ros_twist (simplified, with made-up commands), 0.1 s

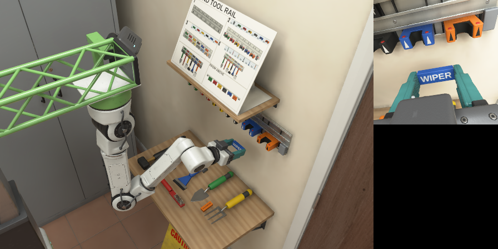R 752 -158 376, 95 6 -30, 5 -100 -1, 59. Base. Camera 54 -841 1375, 41 61 -68, 83 -56 0

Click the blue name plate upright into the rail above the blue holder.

twist: {linear: {x: 0.118, y: 0.069, z: 0.169}, angular: {x: -0.01, y: -0.70, z: 0.00}}
gripper: {position: 0.049}
cmd_vel: {linear: {x: 0.000, y: 0.000}, angular: {z: 0.00}}
